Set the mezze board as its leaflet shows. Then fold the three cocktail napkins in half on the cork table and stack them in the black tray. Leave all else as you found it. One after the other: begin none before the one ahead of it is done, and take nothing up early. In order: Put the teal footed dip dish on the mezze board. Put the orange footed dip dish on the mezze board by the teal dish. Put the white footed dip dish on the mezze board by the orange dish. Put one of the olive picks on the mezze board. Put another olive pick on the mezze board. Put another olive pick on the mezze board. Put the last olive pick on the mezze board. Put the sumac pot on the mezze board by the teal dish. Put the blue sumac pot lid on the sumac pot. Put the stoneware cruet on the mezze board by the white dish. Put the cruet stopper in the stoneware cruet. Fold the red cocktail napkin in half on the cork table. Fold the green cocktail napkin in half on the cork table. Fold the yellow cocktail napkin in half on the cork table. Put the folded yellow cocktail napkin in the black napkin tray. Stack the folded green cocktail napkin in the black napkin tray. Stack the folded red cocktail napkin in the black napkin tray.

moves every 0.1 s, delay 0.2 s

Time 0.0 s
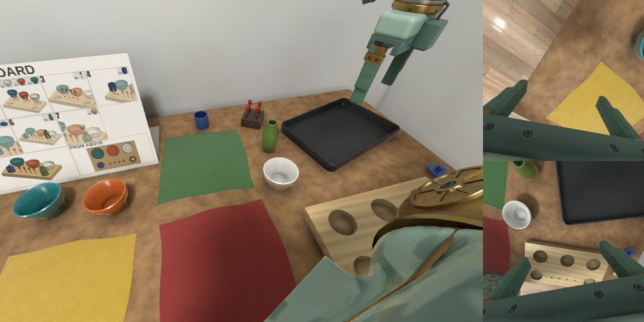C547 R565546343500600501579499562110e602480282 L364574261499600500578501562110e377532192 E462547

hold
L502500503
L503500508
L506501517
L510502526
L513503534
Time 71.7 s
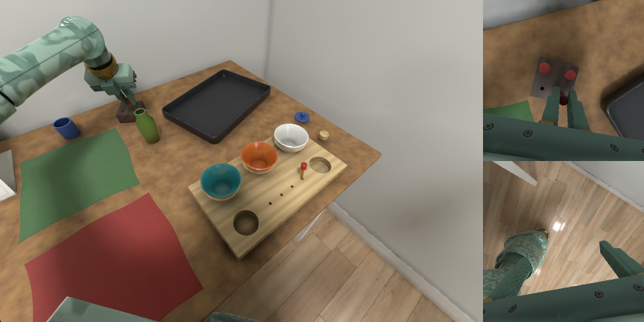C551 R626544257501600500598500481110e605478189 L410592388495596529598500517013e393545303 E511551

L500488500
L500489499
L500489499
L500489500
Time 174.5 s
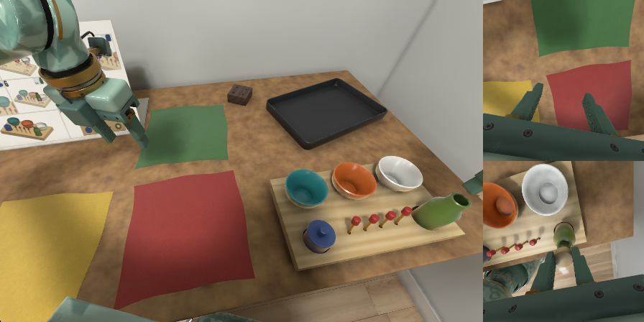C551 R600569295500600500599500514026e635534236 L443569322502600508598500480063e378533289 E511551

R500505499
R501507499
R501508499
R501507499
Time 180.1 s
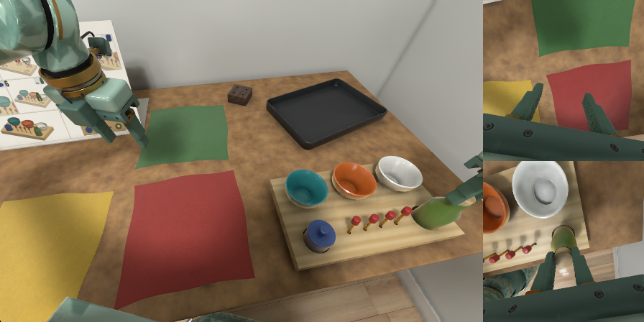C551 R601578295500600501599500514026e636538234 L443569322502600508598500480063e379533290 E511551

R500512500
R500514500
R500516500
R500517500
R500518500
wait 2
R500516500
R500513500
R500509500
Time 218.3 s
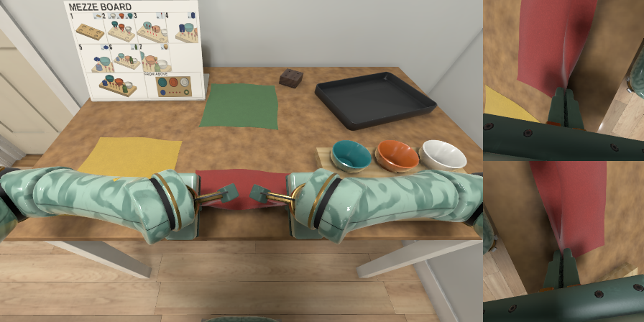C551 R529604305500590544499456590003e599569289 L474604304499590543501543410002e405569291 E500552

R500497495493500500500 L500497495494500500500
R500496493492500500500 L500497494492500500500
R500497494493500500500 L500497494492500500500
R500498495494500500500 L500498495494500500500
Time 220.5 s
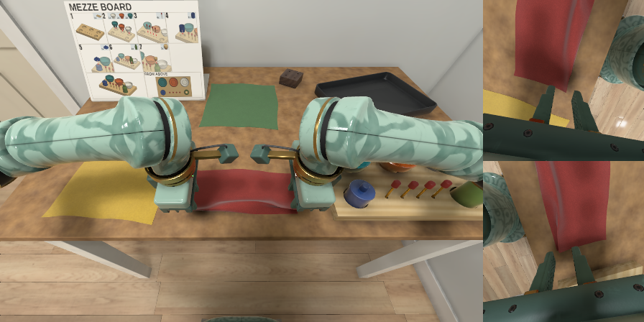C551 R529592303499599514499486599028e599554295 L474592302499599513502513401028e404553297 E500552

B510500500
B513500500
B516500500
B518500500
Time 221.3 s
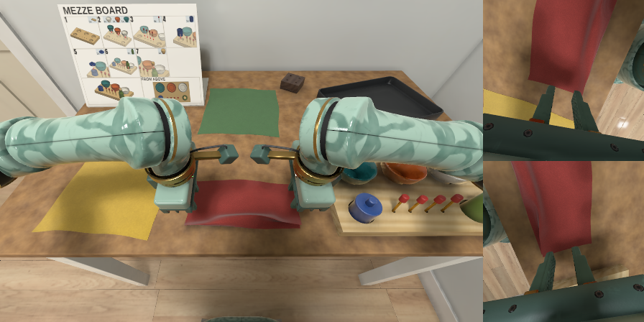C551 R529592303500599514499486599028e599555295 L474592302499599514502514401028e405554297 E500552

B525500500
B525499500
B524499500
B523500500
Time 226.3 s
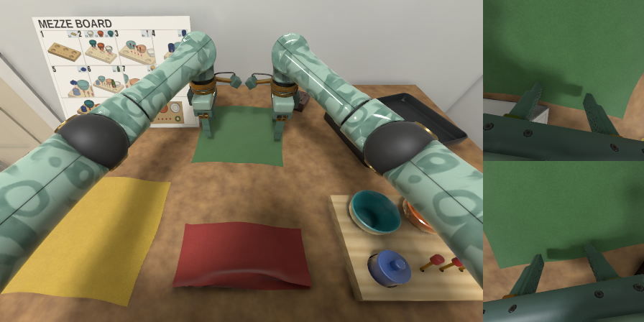C551 R528603367500600499505501600066e563557305 L475603370500600500495500400066e444554305 E500552

R500506500 L500506500
hold
R500501500
L500502500
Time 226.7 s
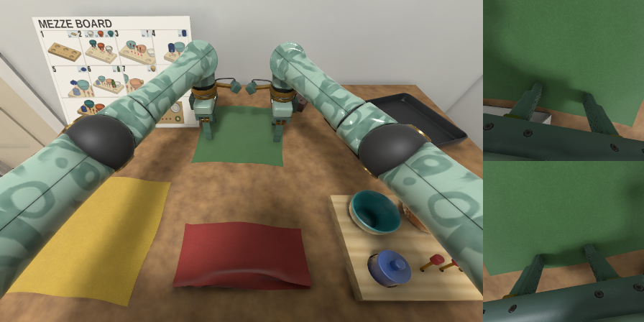C551 R528607368500600500505500600066e561558304 L475607372500600500495500400066e446554305 E500552

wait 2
R500501500500500500497 L500502499500500500497
R500502500500500500508
R500502500500500500497 L500502500500500500497
hold
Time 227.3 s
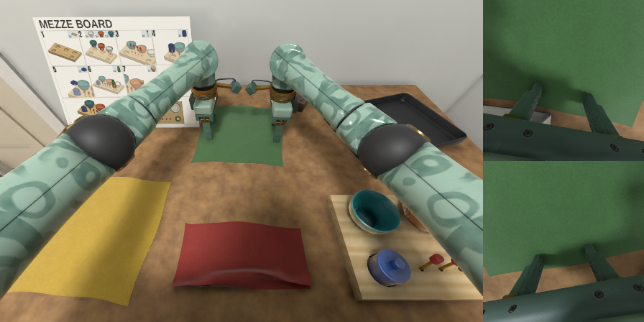C551 R528607368500600500504500600064e561558305 L475607372500600500495500400063e446555306 E500552

R500502500500500500497 L500502500500500500497
hold
R500502500500500500497 L500502500500500500497
hold
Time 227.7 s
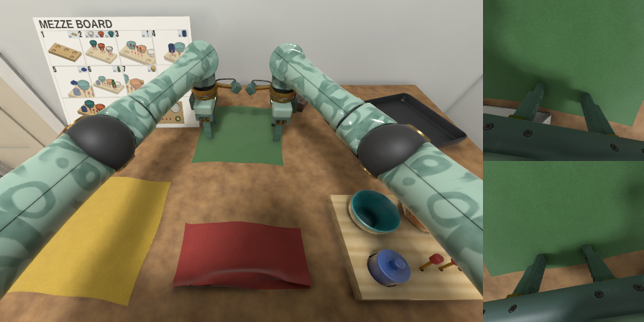C551 R528607369500600500504500600059e561558305 L475607372500600500495500400058e446555306 E500552

R500502500500500500497 L500502500500500499497
hold
R500502500500500500497 L500502500500500500497
hold
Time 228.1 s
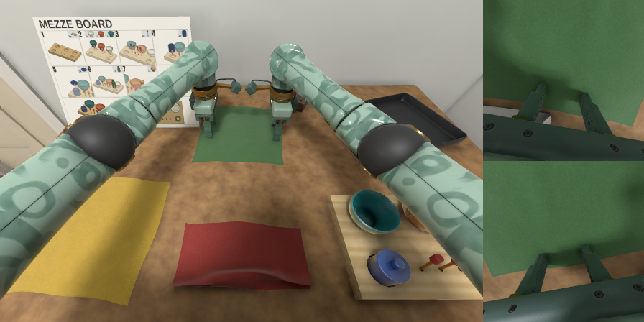C551 R528607369500600500504500600054e561558305 L475607372499600500495500400054e446555306 E500552

R500502500500500500497 L500502500500500500497
hold
R500502500500500500497 L500502499500500500497
hold
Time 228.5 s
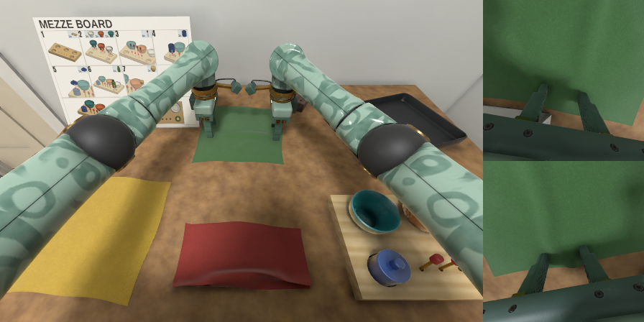C551 R528607369500600500504500600050e561558305 L475607372500600500495500400049e446554306 E500552

R501502500500500500497 L500502500499500500497
hold
R501502500500501500497 L500502500500500500497
hold
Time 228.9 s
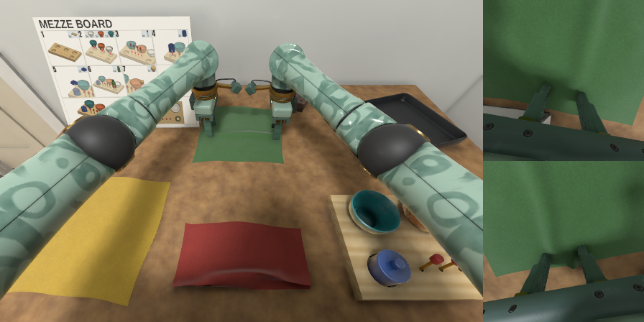C551 R528607369500600500504500600045e561558305 L475607372499600500495500400043e446554306 E500552

R500502500500500500497 L500502499500500499497
hold
R501502500500500500497 L500502499499500500497
hold
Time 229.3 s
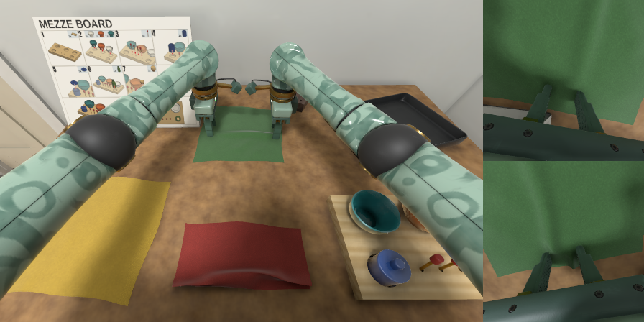C551 R528607369500600500505500600040e561558305 L475607372500600500495500400038e446554306 E500552

R501502499500500500497 L500502499500500500497
L500502499
R501502500500500499497 L500502499500500500497
hold
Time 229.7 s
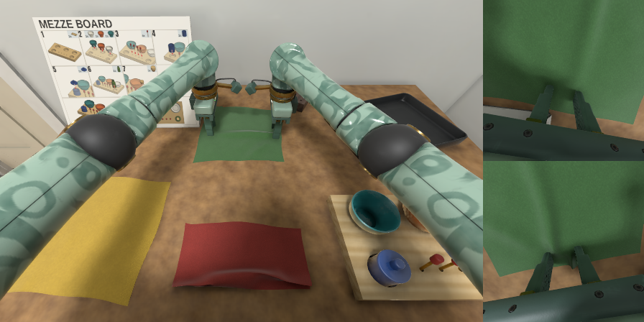C551 R528607368499600500504500600035e561558305 L475607372500600500495500400033e446554306 E500552

R501502500500500500497 L500502500499500500497
hold
R501502500500501500497 L500502499500500500497
L500502499
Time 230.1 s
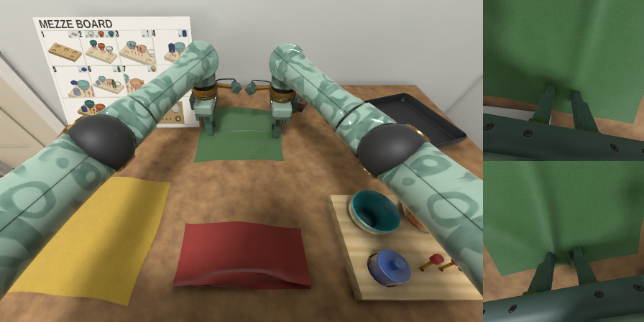C551 R528607368500600500504500600030e561558305 L475607372500600500495500400028e446554306 E500552

R501502500500500499497 L500502499500499499497
hold
R501502500500500500497 L500502499499500500497
hold
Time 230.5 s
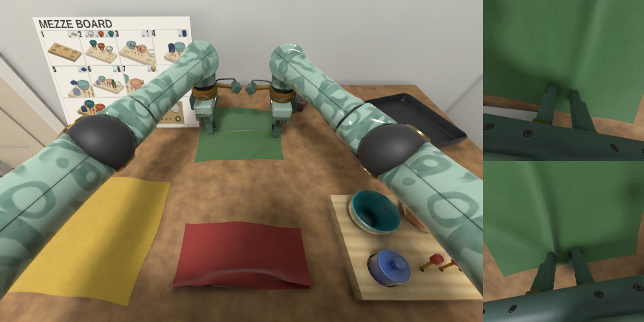C551 R528607368500600500505500600026e561558305 L475607372500600501495501400022e446555306 E500552

R501502500500500500497 L500502500500500500497
hold
R501502500500500500497 L500502499500500500497
hold
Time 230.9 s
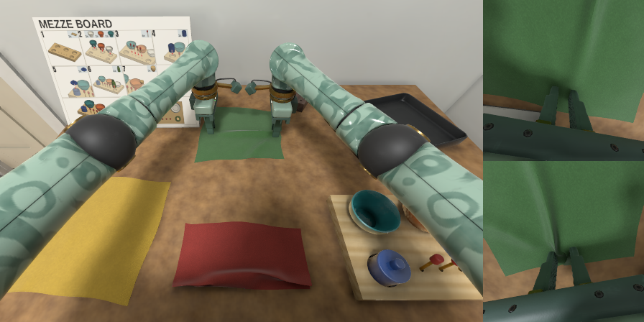C551 R528607368500600500504500600021e561558305 L475607372500600500496500400017e446554306 E500552

R501502500500501500497 L500502499499500500497
L500501500499500500540
R501502500500500499497 L499497500500501500540
L498493500500501500540
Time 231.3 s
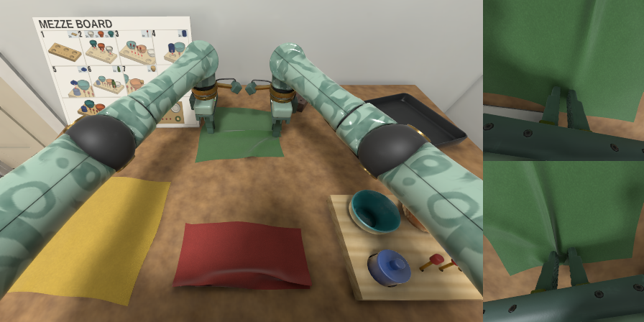C551 R528607369499600500504500600017e561558305 L475607372500600500496500400012e446554306 E500552

R501502499500500500497 L496492500500501499518
L496494500500502500500
R500502499500501500497 L496498499500503500500
L496500499
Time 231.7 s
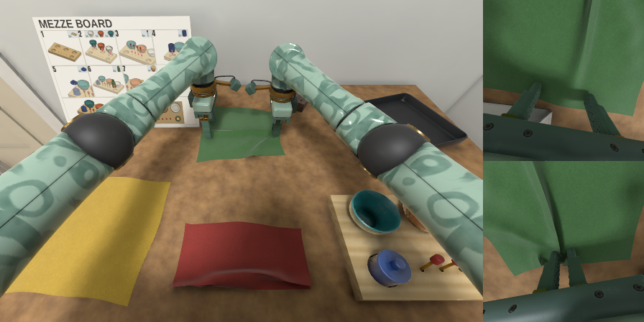C551 R528607368500600500504500600013e561558304 L474605372500600500494500400070e445554306 E500552

R500502499500500500497 L497502500500502500500
L499503500
R501502499500500500497 L501504500
L500505499
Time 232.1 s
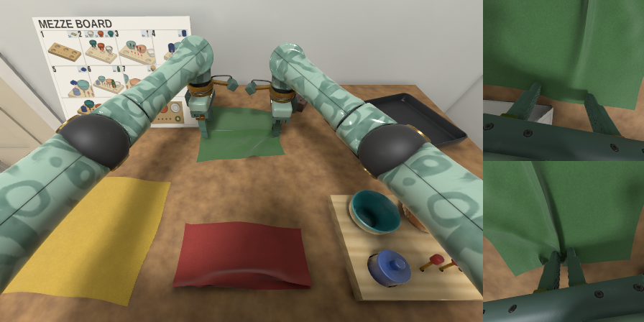C551 R528607368500600500505500600012e561558304 L473605372500600500491500400070e444554306 E500552

hold
L500500500
hold
hold
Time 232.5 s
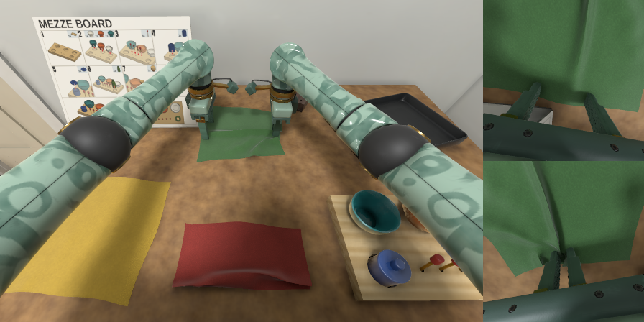C551 R528607368500600500504500600012e561558304 L472607372500600500490500400070e444555305 E500552

L503500499
R500501499 L506500498
L505502499
L501503499
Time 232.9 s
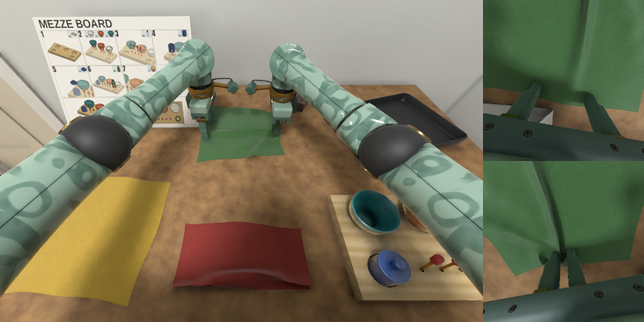C551 R528607368500600500504500600012e562558304 L473607372500600500490500400070e444555305 E500552

hold
hold
L500502499500500500497
hold
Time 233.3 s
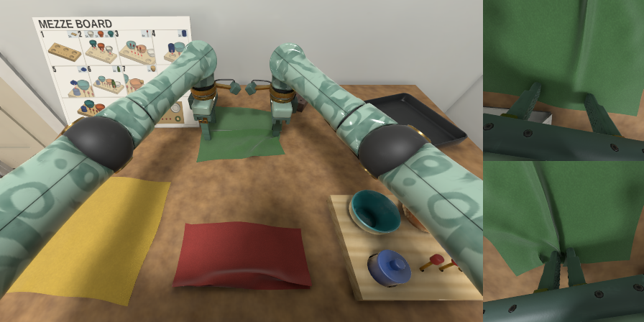C551 R528607368500600500504500600012e561558304 L474607371500600500490500400070e445555305 E500552

L500502500500500500497
hold
L500502500500500500497
hold
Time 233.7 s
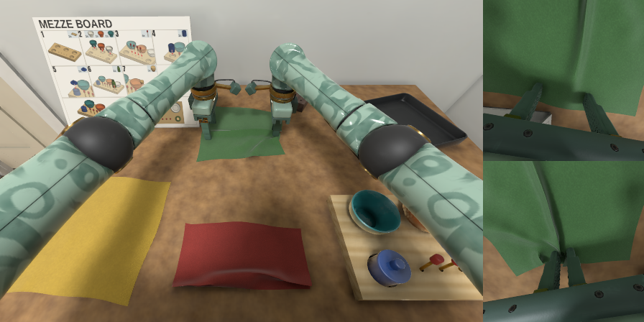C551 R528607368500600500504500600012e561558304 L474607371500600500490500400065e445555305 E500552

L500502499500500499497
hold
L499502499500500500497
hold
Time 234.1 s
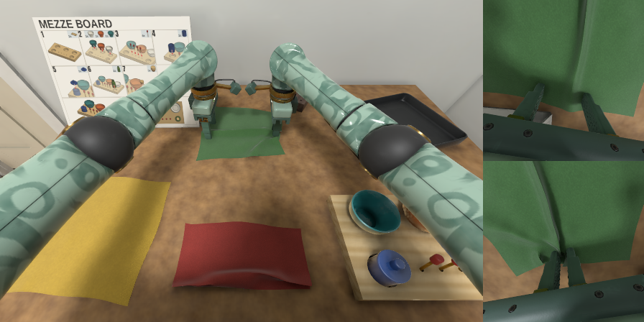C551 R528607368500600500504500600012e561558304 L474607371500600500490500400060e445555305 E500552

L500502500500500500497
hold
L500502500500500500497
hold
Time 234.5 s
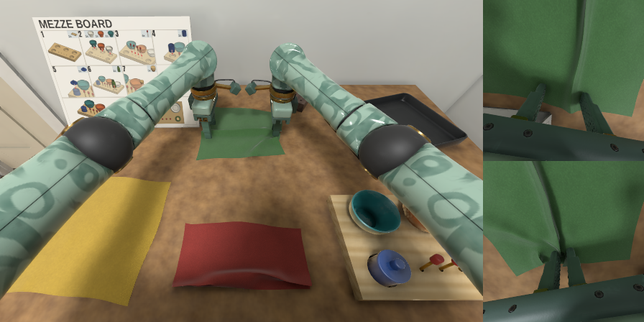C551 R528607368500600500504500600012e561558304 L474607371500600500490500400055e445555305 E500552

L499502499500500500497
hold
L500502500500500500497
hold
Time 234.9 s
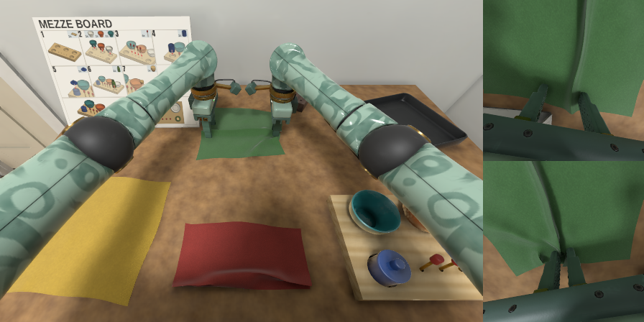C551 R528607368500600500504500600012e561558304 L474607371500600500490500400050e445555305 E500552

L500502500500500500497
hold
L499502499500500499497
hold
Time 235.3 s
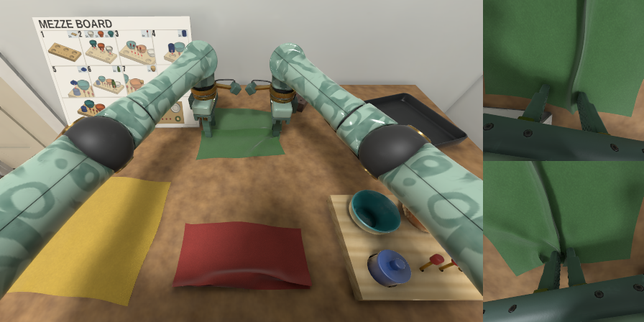C551 R528607368500600500504500600012e561558304 L474607372499600500490500400045e445555305 E500552

L499502499499500500497
hold
L500502500500500500497
hold
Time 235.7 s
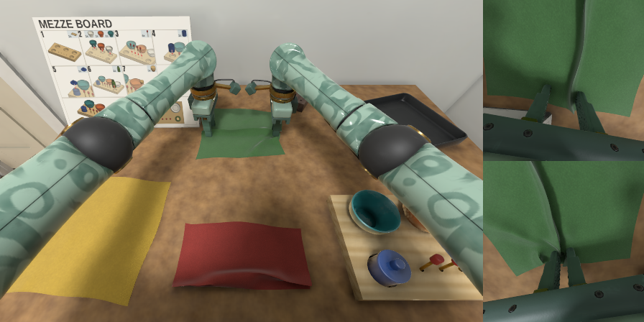C551 R528607368500600500504500600012e561558304 L474607371500600500490500401040e445555305 E500552

L500502499500500500497
hold
L499502499500500500497
hold
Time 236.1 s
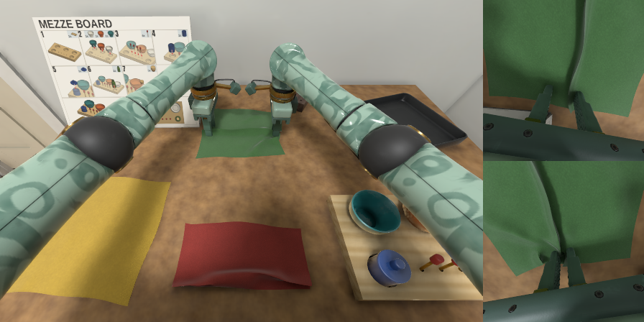C551 R528607368500600500504500600012e561558304 L474607372500600500490500401034e445555305 E500552

L499502500500499500497
hold
L500502500500500500497
hold
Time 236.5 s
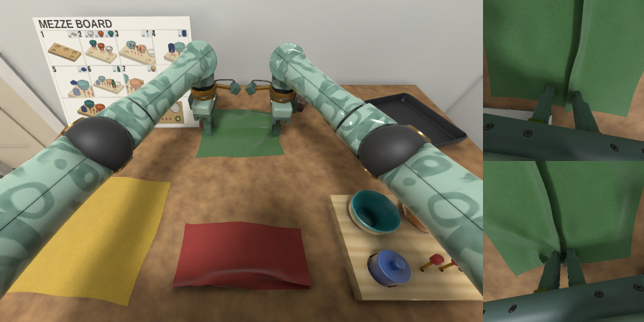C551 R528607368500600500504500600012e561558304 L474607371500600500490500400029e445555305 E500552

L500502499500500500497
hold
L500502500499500499497
hold
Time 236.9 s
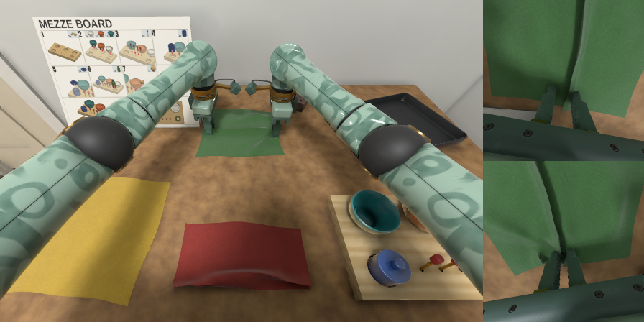C551 R528607368500600500504500600012e561558304 L474607371499600500490500400024e445555305 E500552

L500502500500500500497
hold
L499502499500500500497
hold
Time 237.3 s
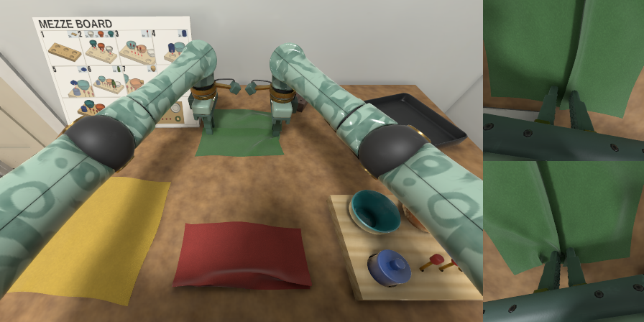C551 R528607368500600500504500600012e561558304 L474607372500600500490500400020e445555305 E500552

L499502499500500500497
hold
L500502500500500500497
hold
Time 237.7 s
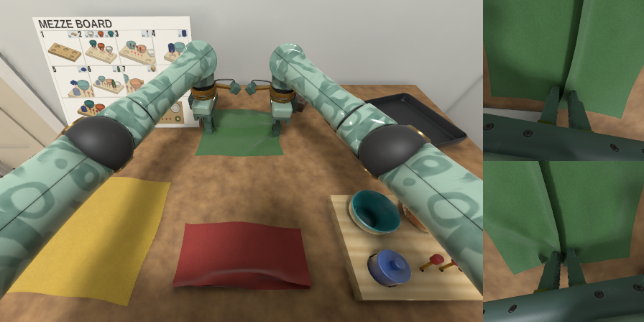C551 R528607368500600500504500600012e561558304 L474607371500600500490500400015e445555305 E500552

L500502500500500500497
hold
L499502500500500500497
hold
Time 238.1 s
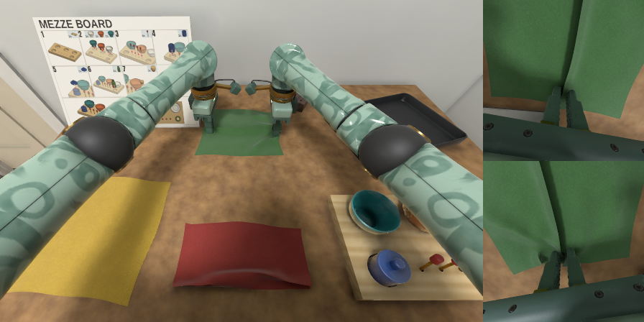C551 R528607368500600500504500600012e561558305 L474607371500600500490500400011e445555305 E500552

L499502500500500500497
hold
hold
hold
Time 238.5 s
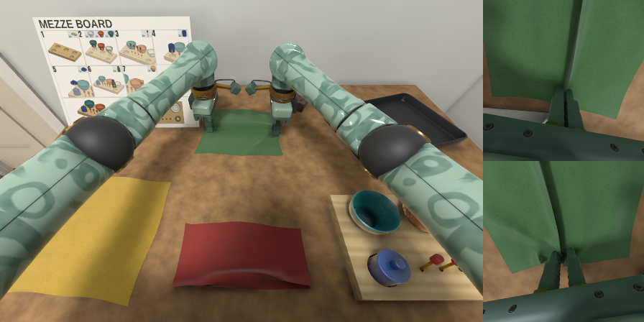C551 R528607368500600500504500600012e561558305 L474607371500600500490500400002e445555305 E500552

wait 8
R500500499499500500497 L499500500
R500498499 L499498499
R500495499 L500495498500499499500
R501491498 L500491498
R501488497501501500500 L500489498500499500500
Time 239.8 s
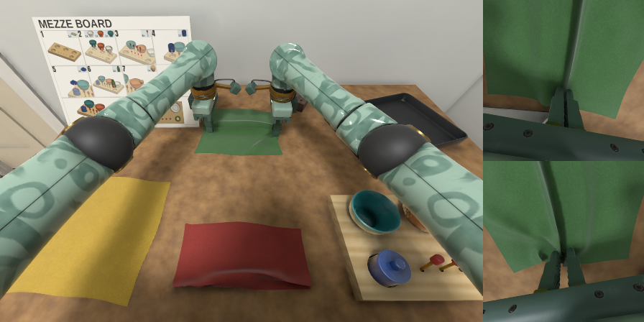C551 R528607368500600500504500600012e561558304 L474607371499600500490500400002e445555305 E500552

R500488497 L500488497500499500500
R499488497 L500488497500498500500
R500488497 L500488497
R500489497 L500488497500499500500
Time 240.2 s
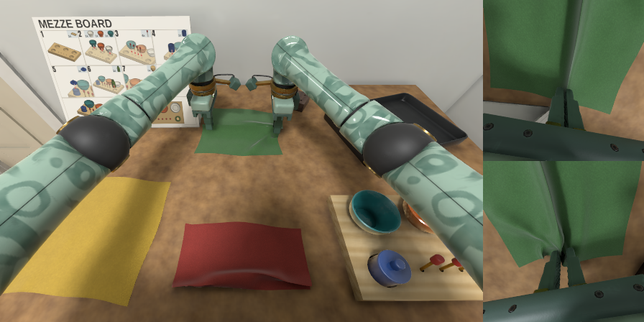C551 R528603367500600500505500600012e563558305 L474603370500600500492500400002e443555305 E500552

R501490498 L500490497500499500500
R500492498 L500493498
R500495498 L500495499499499500500
R500498499499501500500
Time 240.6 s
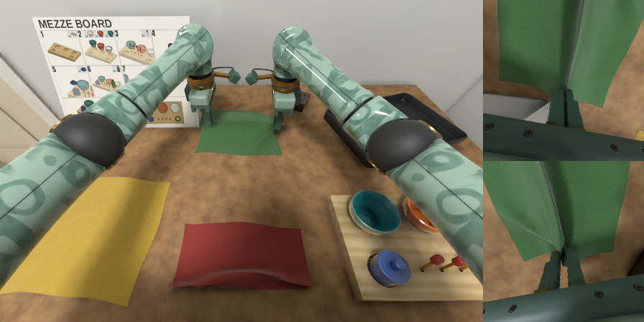C551 R528598367500600501505499600012e564556305 L474598370500600500494500400002e441554306 E500552

hold
hold
hold
hold
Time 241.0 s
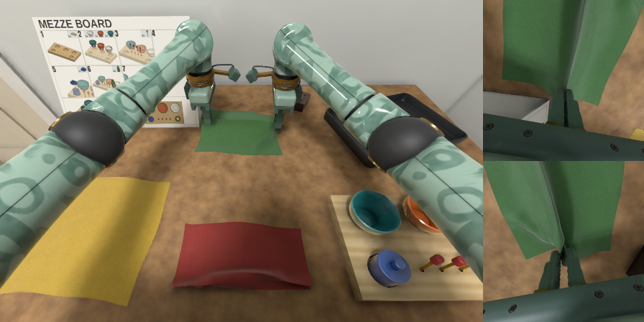C551 R528597366500600500506500600012e564555305 L474597369500600500495500400002e442553306 E500552

R500497499 L500497498
R500494498 L500494498
R500489498 L500489498
R500485497 L500485497
R500482496 L500482496
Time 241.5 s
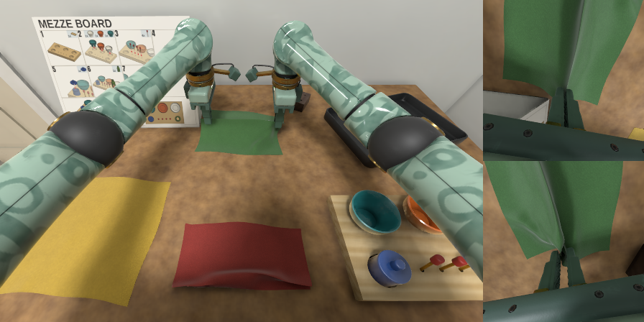C551 R528596366500600500506500600012e564555305 L474596369500600500495500400002e441553306 E500552

R500481496 L500480496
R500480496 L500479496
R500479496 L500479496
R500479496 L499479496
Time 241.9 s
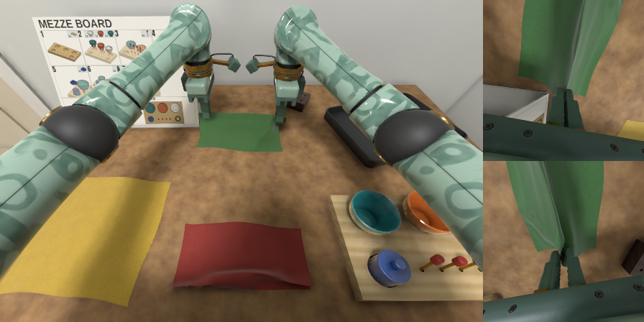C551 R528590365500600500506500600012e566552306 L474590368500600500495500400002e440550306 E500552

R500479497 L499480496
R500481497 L500481497
R500483497 L501484497
R500488497 L500488497
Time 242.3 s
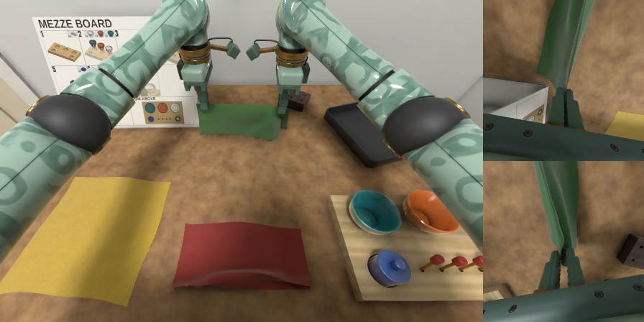C551 R528581364500600500506500600012e567547307 L474581367500600500495500400002e439546307 E500552

R500492498 L500491498
hold
hold
hold
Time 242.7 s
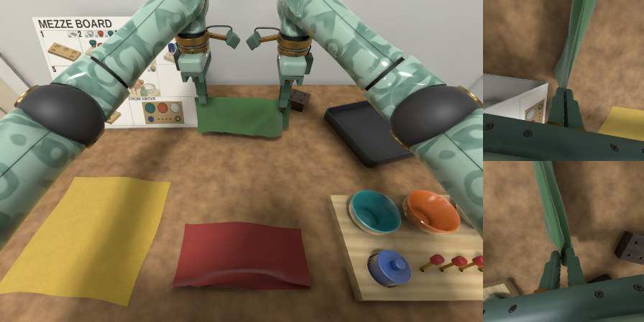C551 R528576363500600500506500600012e568543307 L474576366500600500495500400002e438543308 E500552

R500499499
hold
hold
hold
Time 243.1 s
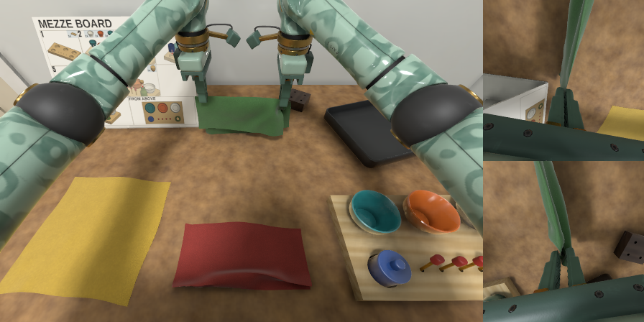C551 R528575363500600500506500600012e568543307 L474575366500600500495500400002e438543308 E500552

hold
hold
hold
hold
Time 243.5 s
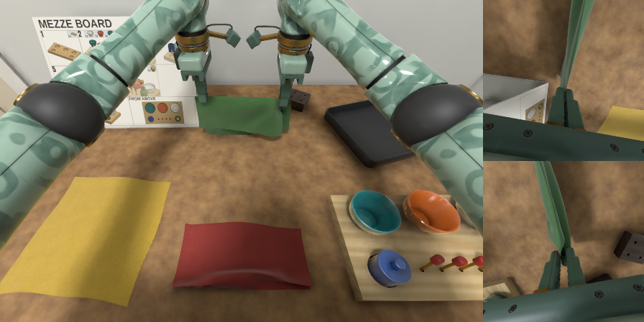C551 R528575363500600500506500600012e568543307 L474575366500600500495500400002e438543308 E500552

hold
hold
hold
hold
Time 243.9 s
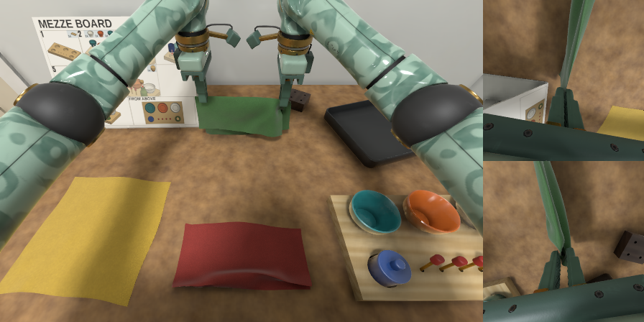C551 R528575363500600500506500600012e568543307 L474575366500600500495500400002e438543308 E500552

hold
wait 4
R500501497501500500500 L500501497501500500500
R500503495 L500503495
R500506492501500500500 L499506491501500500500
